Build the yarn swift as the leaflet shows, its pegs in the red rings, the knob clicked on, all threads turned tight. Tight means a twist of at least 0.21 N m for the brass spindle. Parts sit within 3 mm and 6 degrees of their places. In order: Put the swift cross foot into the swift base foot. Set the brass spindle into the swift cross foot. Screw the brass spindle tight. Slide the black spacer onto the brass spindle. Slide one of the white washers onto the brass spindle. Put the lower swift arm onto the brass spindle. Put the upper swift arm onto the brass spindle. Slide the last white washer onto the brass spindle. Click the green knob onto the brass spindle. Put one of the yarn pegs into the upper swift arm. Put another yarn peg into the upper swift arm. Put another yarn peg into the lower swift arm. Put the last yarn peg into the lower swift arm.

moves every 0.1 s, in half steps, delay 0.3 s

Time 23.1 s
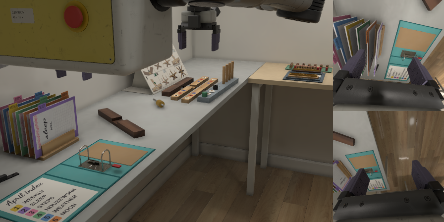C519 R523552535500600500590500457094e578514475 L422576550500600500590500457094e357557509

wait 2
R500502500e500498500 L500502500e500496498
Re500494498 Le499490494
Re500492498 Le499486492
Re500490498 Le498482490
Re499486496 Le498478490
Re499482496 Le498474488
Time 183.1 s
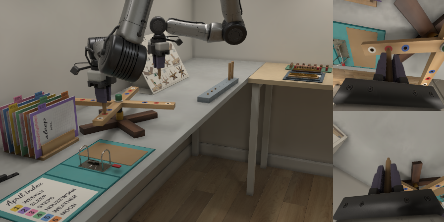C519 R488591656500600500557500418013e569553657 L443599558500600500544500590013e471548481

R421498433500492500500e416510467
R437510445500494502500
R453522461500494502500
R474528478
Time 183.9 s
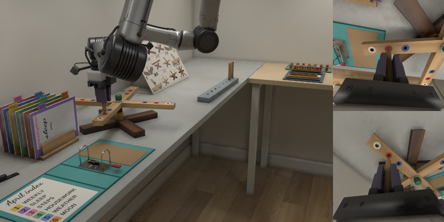C519 R459592632500600500566500425013e539559644 L443599558500600500544500590013e471548481

hold
R502508500
R502516500
R502522500500500498500
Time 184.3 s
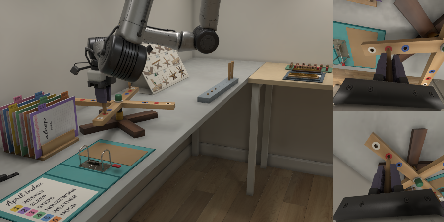C519 R459594632500600500566500425013e539559644 L443599558500600500544500590013e471548481

R500522500 L500502500
R500522500 L500510500
R500526500 L500520500
R502528500 L500526500
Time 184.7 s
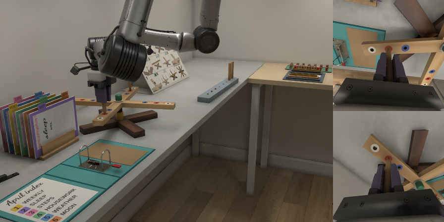C519 R459598632500600500566500425013e540559643 L443599558500600500544500590013e471548481

R502526500 L502526500
R502520500e503500506
L502516500
hold
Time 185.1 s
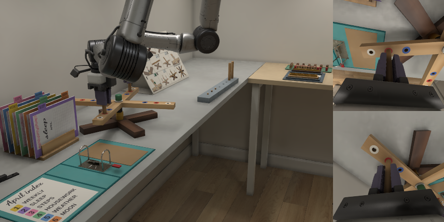C519 R459601632501600500566499425013e539559643 L443602558500600500544500590013e471549482

hold
R504508499 L500508500
R504500499500500500517 L500502500500500500517
L502500500
R502500502 L502500500
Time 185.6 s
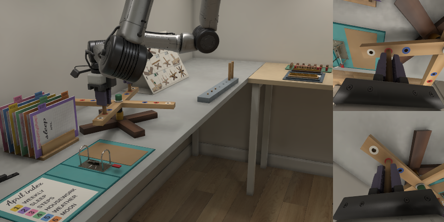C519 R459602632501600500566500425013e539559644 L443602558500600500544500590013e471549482

hold
hold
hold
R500498498 L500498500
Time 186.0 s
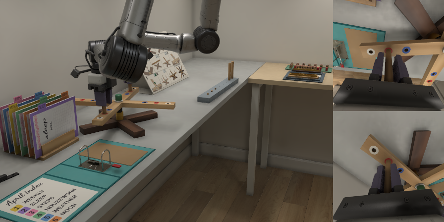C519 R459601632500600500566499425017e540559643 L444602558500600500544500590027e471549482

R500490500 L500490500
R498476500 L500480500
R498454500 L498460500
R498434500 L498442500
